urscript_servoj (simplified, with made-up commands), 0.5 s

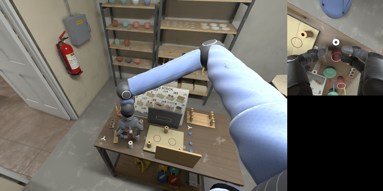R joints 87 26 -112 116 -69 -9 92, 577 -47 145, -6 3 -100, 8 100 2, 43, tips 0 -39 165, 15 27 160, -15 27 160. Torso joints 907. Base. Camera 138 -26 908, 71 -18 -68, -25 -97 0
servoj([1.5214, 0.4615, -1.9520, 2.0270, -1.2006, -0.1585, 1.6134])
rq_move(183)
set_thumb([0.000, -0.039, 0.165])
set_index([0.015, 0.027, 0.160])
set_middle([-0.015, 0.027, 0.160])
set_torso([0.907])
set_base([0.000, 0.000, 0.0000])

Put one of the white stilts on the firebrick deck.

servoj([1.5025, 0.3141, -1.9497, 1.8762, -1.1955, -0.1431, 1.5315])
rq_move(200)
set_thumb([0.000, -0.032, 0.159])
set_index([0.015, 0.022, 0.158])
set_middle([-0.015, 0.022, 0.158])
set_torso([0.905])
set_base([0.000, 0.000, 0.0001])
